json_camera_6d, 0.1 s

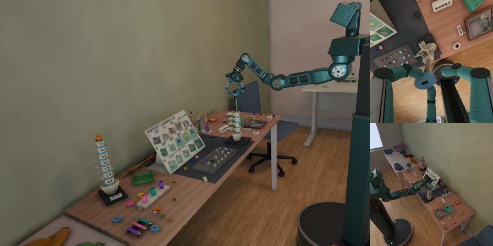R 352 -196 1898, 11 94 33, 99 -11 -1, 42, tips 0 -28 136, 27 16 139, -24 14 137. Base. Camera 841, -12 -94 -33
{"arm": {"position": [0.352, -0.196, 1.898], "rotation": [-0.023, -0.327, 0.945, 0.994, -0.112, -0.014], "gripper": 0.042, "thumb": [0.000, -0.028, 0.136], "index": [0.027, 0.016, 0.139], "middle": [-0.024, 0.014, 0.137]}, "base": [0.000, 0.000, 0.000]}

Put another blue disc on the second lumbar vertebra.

{"arm": {"position": [0.354, -0.184, 1.901], "rotation": [-0.023, -0.327, 0.945, 0.994, -0.112, -0.014], "gripper": 0.026, "thumb": [0.000, -0.021, 0.133], "index": [0.027, 0.016, 0.140], "middle": [-0.015, 0.009, 0.132]}, "base": [0.000, 0.000, 0.000]}
